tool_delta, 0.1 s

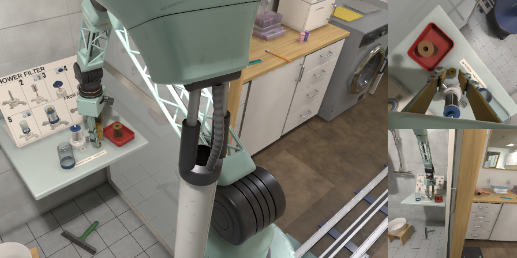R -347 1068 1171, 0 100 0, -13 0 -99, 42. Base. Camera 1116, 5 64 76, 100 -7 0

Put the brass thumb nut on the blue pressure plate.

R501499514
